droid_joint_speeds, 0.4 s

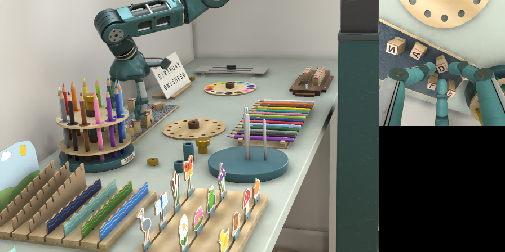R joints -40 31 53 -29 -112 -48, 427 230 59, 0 0 -100, 10 99 0, 25, tips 0 -21 153, 18 10 152, -18 10 153. Torso joints 812. Base. Camera -179 1640 515, 30 -90 -31, -95 -29 -6

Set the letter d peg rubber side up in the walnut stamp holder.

[0.00, 0.03, -0.19, 0.04, 0.13, 0.10, 0.81, 0.000, -0.005, 0.000, 0.004, 0.003, 0.000, -0.003, 0.003, 0.000, 0.000, 0.000, 0.000, 0.000]
